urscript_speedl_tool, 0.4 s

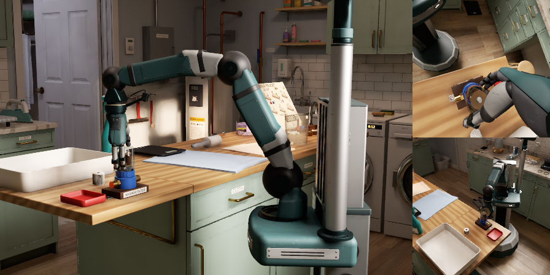R -250 301 1653, 8 80 60, -10 60 -79, 84, tips 15 -2 124, 21 96 125, 4 97 125. Base. Camera 425, 0 15 99, 100 0 0

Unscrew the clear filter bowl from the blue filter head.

speedl(in_tool([-0.006, -0.001, 0.000, -0.01, 1.22, 1.64]), a=5)
rq_move(33)
set_thumb([0.000, 0.000, 0.000])
set_index([0.000, 0.000, 0.000])
set_middle([0.000, 0.000, 0.000])
set_base([0.000, 0.000, 0.000])
